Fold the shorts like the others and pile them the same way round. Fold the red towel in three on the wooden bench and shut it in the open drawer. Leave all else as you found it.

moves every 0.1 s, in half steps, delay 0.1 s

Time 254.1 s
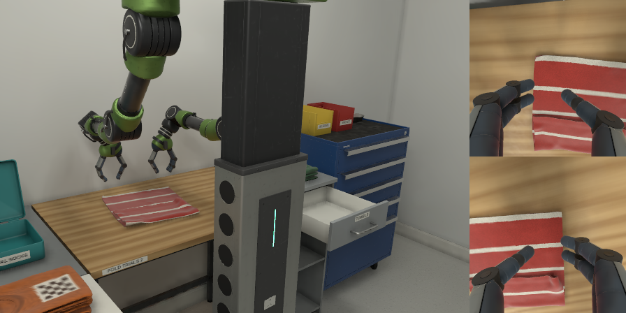C517 R428654686502600501586498551038t500472645i512527646m488527647e504595632 L380655658498600498586503551038t500528645i512473647m488473646e416583579

L491496517
hold
hold
hold
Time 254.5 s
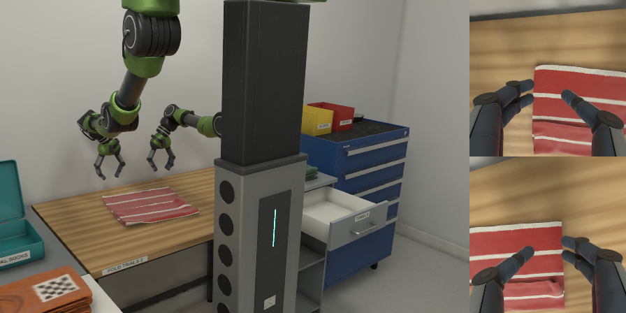C517 R426654690502600501586498551038t500472645i512527646m488527647e501592636 L378654661498600499586503551038t500528645i512473647m488473646e413578584

hold
hold
hold
L502496496
hold
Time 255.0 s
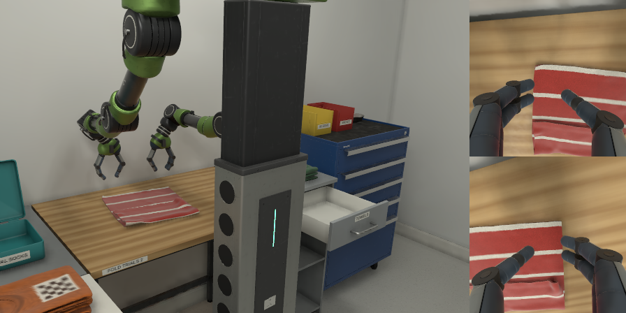C517 R426654690502600501586498551038t500472645i512527646m488527647e501592636 L378654661498600499586503551038t500528645i512473647m488473646e413578584

hold
L502498496
hold
hold
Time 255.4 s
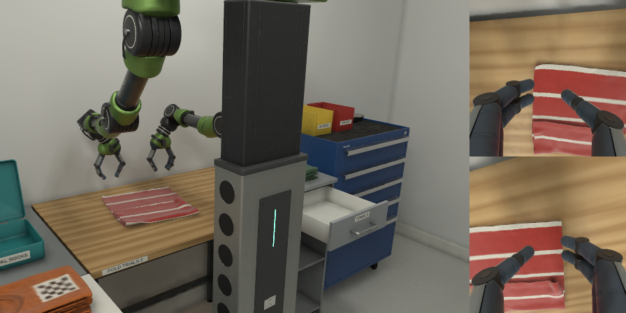C517 R426654690502600501586498551038t500472645i512527646m488527647e501592636 L378654661498600499586503551038t500528645i512473647m488473646e413578583

R502504499e497504502 L501502497e498502504
R502516499e497518502 L501514497e498516504
R501534497e497536502 L502532496e498532504
R501552497e497546502 L502552496e497542506
R501564497e495550503 L501564497e493544508
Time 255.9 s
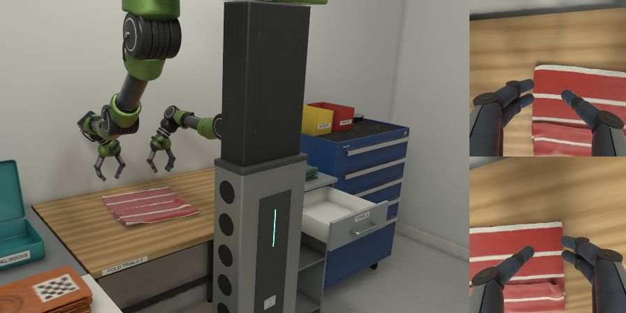C517 R426657690502600501586498551038t500472645i512527646m488527647e501596636 L378658661498600499586503551038t500528645i512473647m488473646e413583583

R502564499e496552505 L502564499e493544508
R502558499e497552502 L502556499e495548507
R502548499e497552502 L502548499e498550504
R502536499e497550502 L502536496e500552500
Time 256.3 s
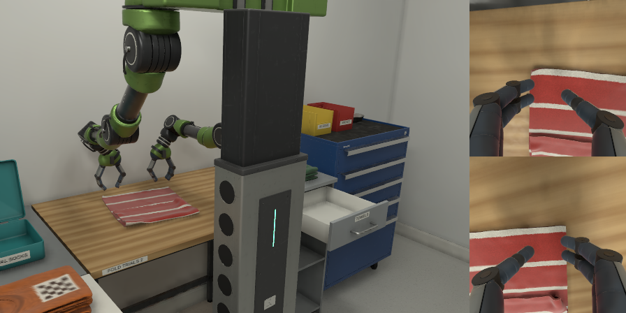C517 R426668690502600501586498551038t500472645i512527646m488527647e501605636 L378668661498600499586503551038t500528645i512473647m488473646e413591584

hold
hold
hold
R501500497
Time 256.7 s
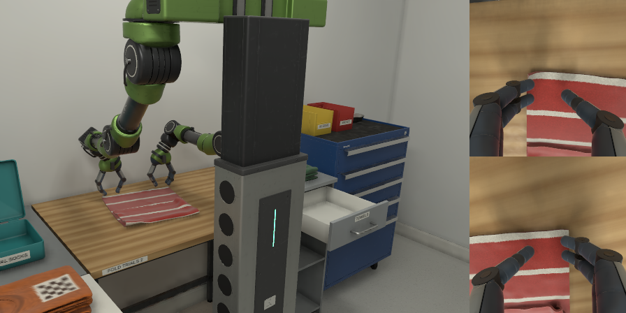C517 R426671690502600501586498551038t500472645i512527646m488527647e501610636 L378672661498600499586503551038t500528645i512473647m488473646e413596583

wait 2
R502504499 L502504499
R502508499 L503508501
R502514499502502499500 L503514501
R502518499 L503516501
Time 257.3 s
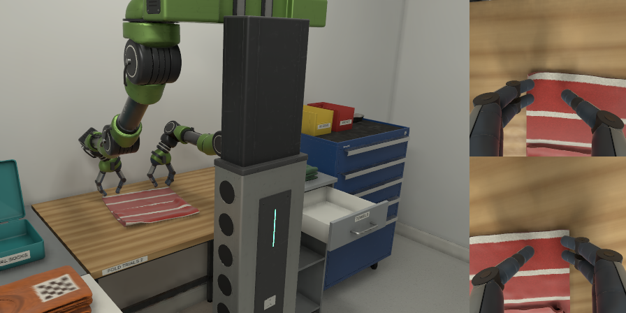C517 R426672690502600501586498551038t500472645i512527646m488527647e501610636 L379673661498600499586503551038t500528645i512473647m488473646e413595584

R502518499 L503516501
R503516498 L503514501
hold
R502504499
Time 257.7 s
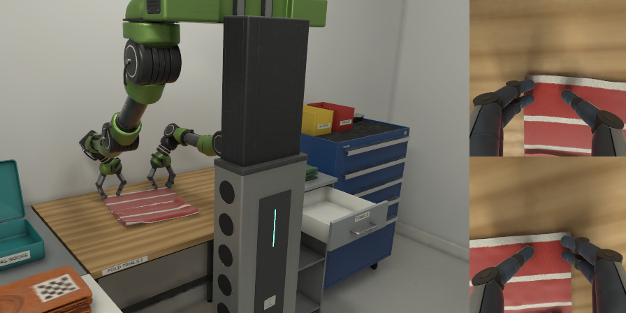C517 R427675690503600502586497551038t500472645i512527646m488527647e501610636 L379675662498600499586503551038t500528645i512473647m488473646e412594585

hold
hold
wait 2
R501502497 L502502496
R502504499 L502504496
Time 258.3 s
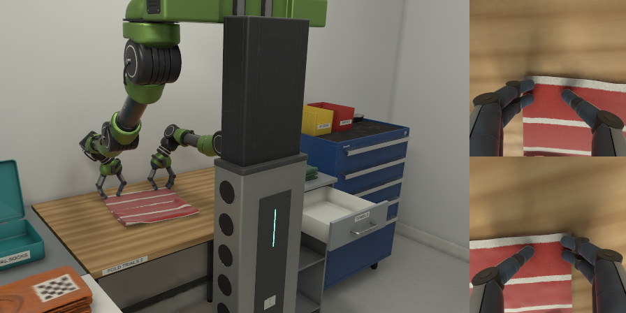C517 R427676690503600502586497551038t500472645i512527646m488527647e501610636 L379676662498600499586503551038t500528645i512473647m488473646e412594585

R502506499 L502506496
R502508499 L501508497
R502508499 L501508497
hold
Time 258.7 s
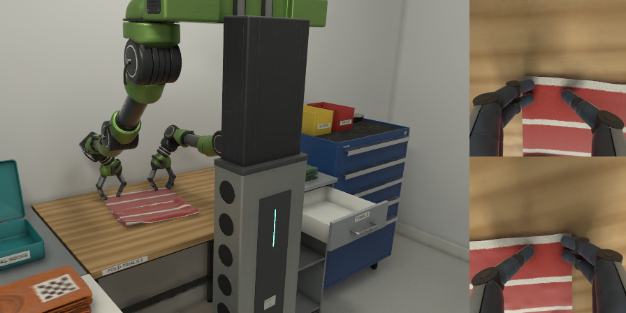C517 R427677690502600502586497551038t500472645i512527646m488527647e501609636 L379677662498600499586503551038t500528645i512473647m488473646e412593586

R502506499
Lm500499501
hold
hold
Lt500501501
Li500501500
Ri500501500
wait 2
R502486496t500497501i500503501m500502501 Lm500499500
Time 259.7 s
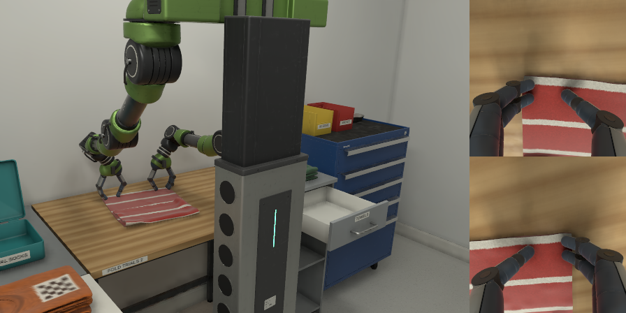C517 R427677690502600502586497551038t500472645i512527646m488527647e500609637 L379677662498600499586502551038t500528645i512473647m488473647e411592586

R504466495t500496501m500503500
R507454489i500502500
R511452482t500499500m500501500
R521458465
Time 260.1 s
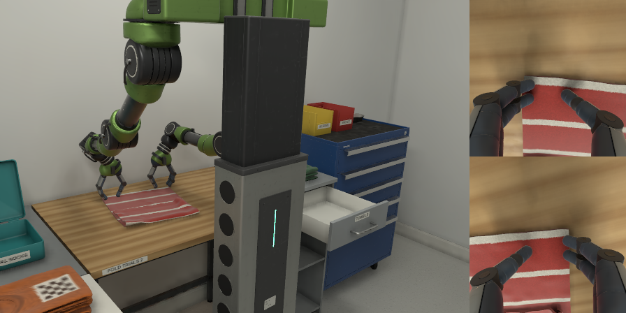C517 R428671689502600502586497550044t500469646i512529647m488530647e502611635 L379677662498600499586502551037t500528645i512473647m488473647e411592586

R530464448t500501499 Lt500502501
R542470428499498498500
R548476415
R551484411
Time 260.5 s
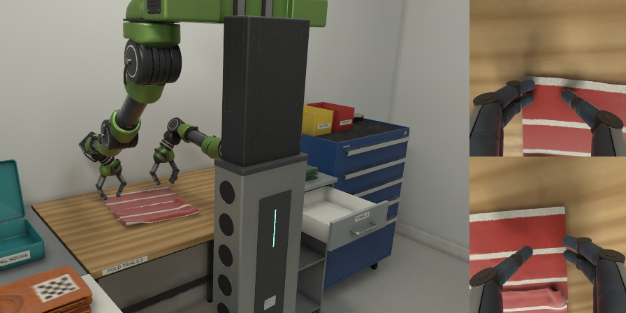C517 R432666681502600502586497551043t500470645i512529647m488529647e507614629 L379677662498600499586502551037t500528646i512473647m488473647e411592586

R551492411
R548498418 L502506496i500500499
R545502421 Lt500502500
R542506428
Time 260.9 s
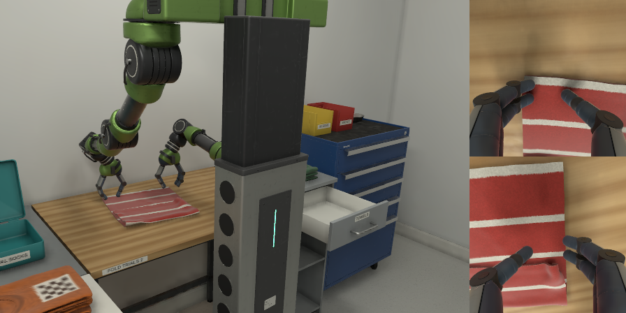C517 R441665666503600502586497551043t500470645i512529647m488529647e518620616 L379677662498600499586502551037t500528646i512473646m488473647e411592586

R539510432 Li500499500
R536512438
R531514445498500501500
R520510463 Li500500501
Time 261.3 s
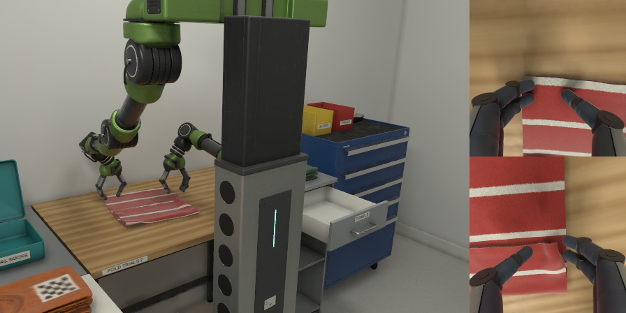C517 R447667655503600502586497551043t500470645i512529647m488529647e526622608 L379677662498600499586502551038t500528645i512473646m488473647e411592586

R511506480
hold
hold
hold
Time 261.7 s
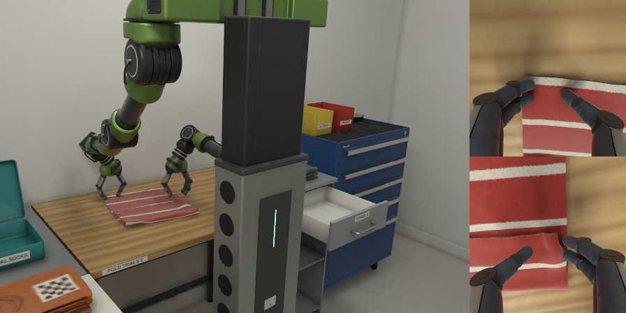C517 R449668653502600501586497551043t500470645i512529647m488529647e529623607 L379677662498600499586502551038t500528645i512473647m488473647e411592586

R502506499 Lt500503501
R502512499 Li500499500
R502520499
R502524499
R502526499 Li500499501
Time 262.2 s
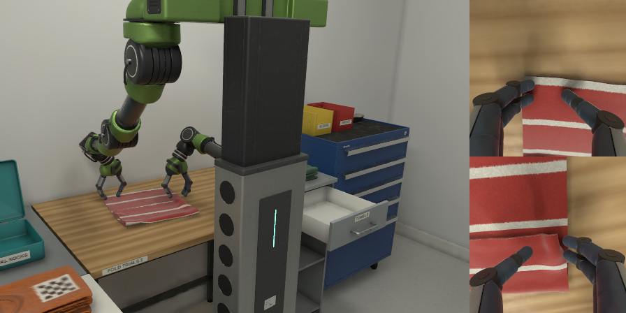C517 R449670653502600501586497551043t500470645i512529647m488529647e529623606 L379677662498600499586502551038t500528645i512473646m488473647e411592586

R503526498
R503524498
R503522498
Li500499500
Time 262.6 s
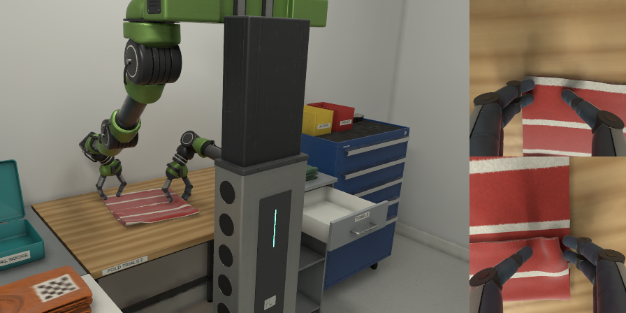C517 R449674653502600501586497551043t500470645i512529647m488529647e529623606 L378677662498600499586502551038t500528645i512473647m488473647e411592586

R501508497 Lt500503502
hold
hold
R500500500 Lt500503501m500499500
hold
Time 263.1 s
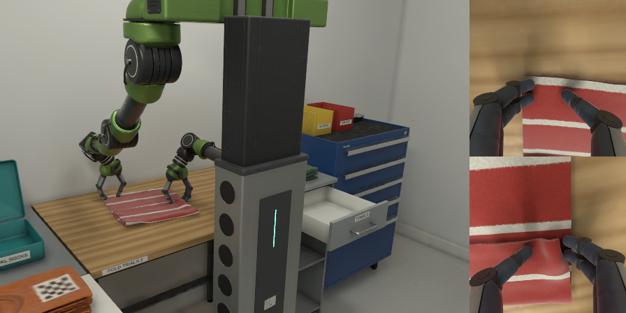C517 R449675652502600501586497551043t500470645i512529647m488529647e529623606 L379676662498600499586502551038t500528646i512473647m488473647e411592586

Rt500500501
Rt500503501i500496500m500495500 Lt500503500
Rt500505500i500495500m500494500
Rt500506500i500495500m500494500
Rt500506500i500495500m500494500 Li500499500
Rt500506500i500495500m500494500
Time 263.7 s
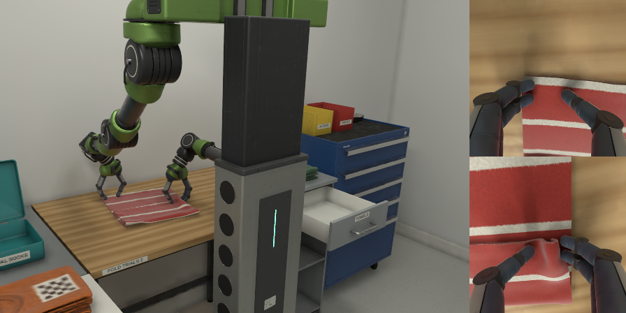C517 R449675653502600501586497551033t500474646i512525647m488524647e529623606 L378677662498600499586502551038t500528646i512473647m488473646e411592586

Rt500506500i500495500m500494500
Rt500506500i500495500m500494500 Lt500503501
Rt500506500i500495500m500494500 Li500499500
Rt500506500i500495500m500494500
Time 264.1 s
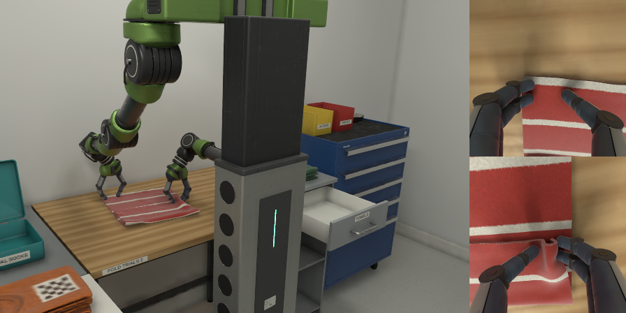C517 R449675653502600501586497551020t500481646i512519647m488517647e529623606 L379677662498600499586502551038t500528646i512473647m488473646e411592586

Rt500506499i500495500m500494499
Rt500507499i500495500m500494499
Rt500506500i500495500m500494500 Lt500504500
Rt500505500i500495500m500495500
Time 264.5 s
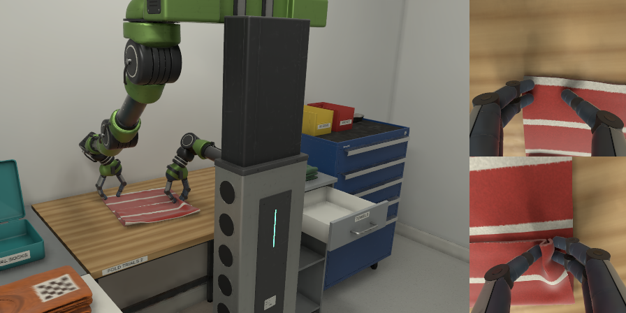C517 R449675653502600501586497551008t500487646i512513647m488510646e529623606 L378677662498600499586502551038t500528646i512473647m488473646e411592586

Rt500506500i500495500m500495500
Rt500507499i500494499m500494499 Lt500503501
Rt500502499i500494499m500493499
R502500499i500493499m500492499 Lt500499500i500501500m500501500
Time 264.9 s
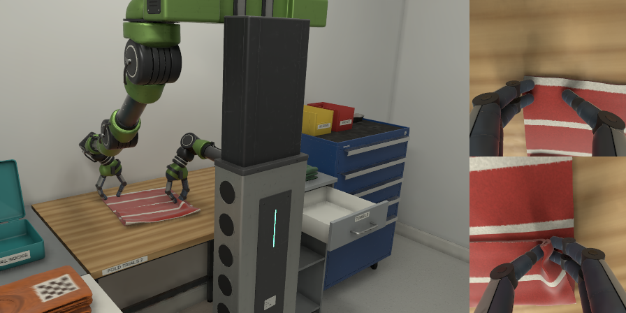C517 R449675653502600501586497551003t500489647i512511647m488508648e529623606 L378677662498600499586502551038t500529645i512473646m488473646e411592586

Ri500493499 Lt500495499i500504499m500504499
Ri500493499
Ri500492499m500497499
Rt500509497i500494497m500493497 Lt500498500i500502500
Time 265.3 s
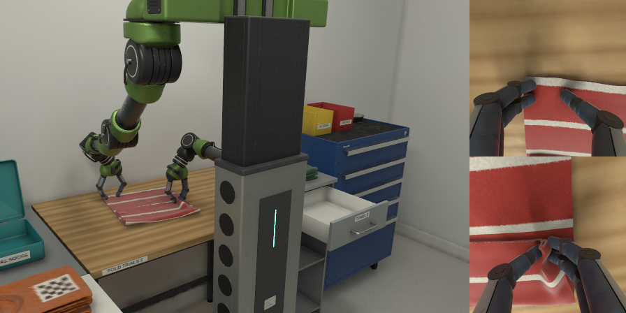C517 R449675653502600501586497551002t500487647i512506648m488505648e529623606 L379677662498600499586502551031t500525644i512476646m488476645e411592587

Rt500518492i500488493m500486493 Lt500500501m500501501
Rt500526486i500482489m500479489 Li500500501m500500501
Rt500527485i500480489m500478488 Lt500501501
hold
hold
Rt500525487
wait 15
R502494499502502496500
R499486498504502495500
R498478497507502492500
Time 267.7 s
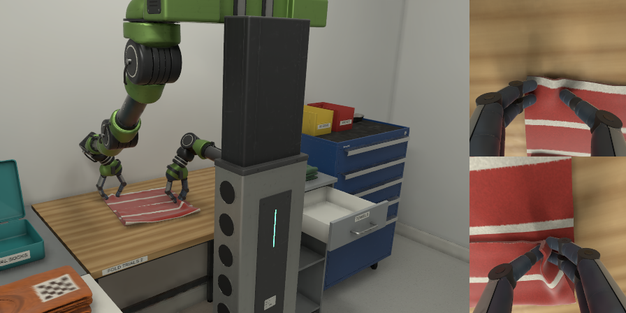C517 R449675653503600502586496551000t500489646i512505647m488504647e529623606 L379677662498600499586502551031t500525645i512477646m488477646e411592586

R498476497507500489500
R497476495508500486500
R495476496511500482500
R493478495513500479500
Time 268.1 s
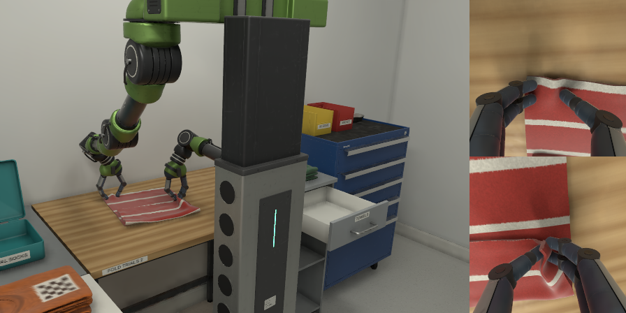C517 R449672652508600505586490550000t500489646i512505647m488504647e528623606 L379677662498600499586502551031t500525645i512477646m488477646e411592586

R492480493516500472500
R493484492516500472500
R492486493515500473500
R494490494511500482500
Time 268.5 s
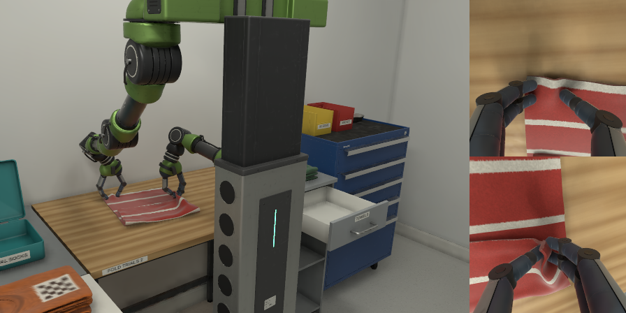C517 R448668652523596514583473549000t500490646i512505647m488504647e523622608 L379677662498600499586502551031t500525645i512477646m488477646e411592586

hold
R501498497502500496500
hold
hold
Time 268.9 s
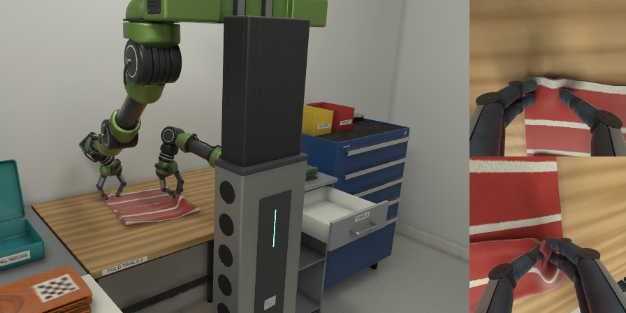C517 R448667651529594518581466548000t500490646i512505647m488504647e521622609 L379677662498600499586502551031t500525645i512477646m488477646e411592586

hold
R499500498502500496500
R497502499506500490500
R496504498510500481500
R496506498513500474500
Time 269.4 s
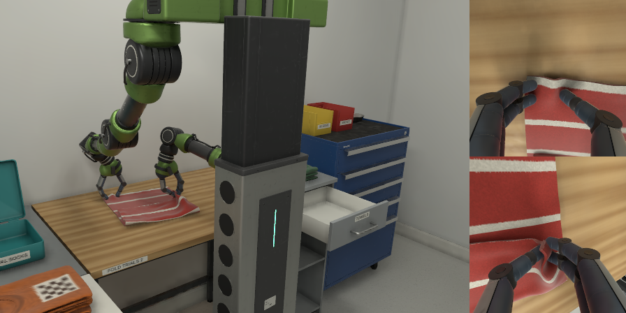C517 R448668651532593519580463547000t500490646i512505647m488504647e519621609 L379677662498600499586502551031t500525645i512477646m488477646e411592586

R496510498515500471500
R496512498517500470500
R496514498516500472500
R499516498514500476500
